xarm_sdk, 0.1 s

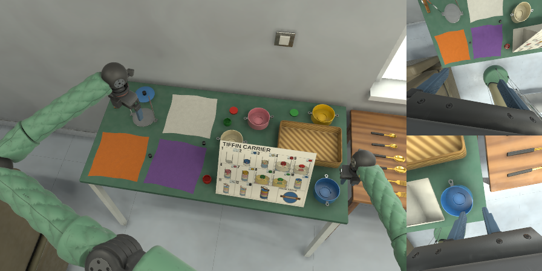R 915 -237 159, 0 0 -100, 43 -90 0, 36. L 546 612 525, 0 0 -100, 0 -100 0, 110. Base. Camera 65 -114 1672, 40 31 -86, 55 -83 -5
right.set_servo_cartesian([914.9, -237.4, 158.9, 179.9, -0.1, 25.2])
right.set_gripper_position(278)
left.set_servo_cartesian([546.5, 612.2, 524.6, 180.0, 0.1, 0.1])
left.set_gripper_position(850)
base.move(0.0, 0.0, 0.0)

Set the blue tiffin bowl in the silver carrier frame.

right.set_servo_cartesian([914.9, -237.0, 154.7, 179.8, -0.1, 25.4])
left.set_servo_cartesian([546.5, 612.1, 524.6, 180.0, 0.0, 0.1])
